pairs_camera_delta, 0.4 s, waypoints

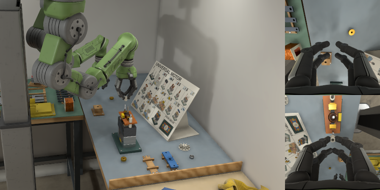R -81 -1 1620, -7 91 42, -95 7 -30, 7, tips 18 -11 147, 18 13 147, -18 5 145, -18 -6 145. L -245 -53 1984, -7 91 41, 95 -7 30, 14, tips 18 15 147, 18 -15 146, -18 -15 147, -18 15 147. Base. Camera 1703, 7 -91 -42

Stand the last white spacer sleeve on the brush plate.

R: position x=-1 y=+18 z=+8 rotation rx=-0.1 ry=+0.7 rz=+0.5 grip=-7 thumb thumb_x=+0 thumb_y=+12 thumb_z=-5 index index_x=+0 index_y=-18 index_z=-8 middle middle_x=+0 middle_y=-13 middle_z=-6 ring ring_x=+0 ring_y=+13 ring_z=-6 | L: position x=+0 y=+0 z=+0 rotation rx=-0.2 ry=-0.5 rz=+0.1 grip=-1 thumb thumb_x=+0 thumb_y=+0 thumb_z=+0 index index_x=+0 index_y=+0 index_z=+1 middle middle_x=+0 middle_y=+0 middle_z=+0 ring ring_x=+0 ring_y=+0 ring_z=+0 | base forward=+0 left=+0 turn_left=+0.0
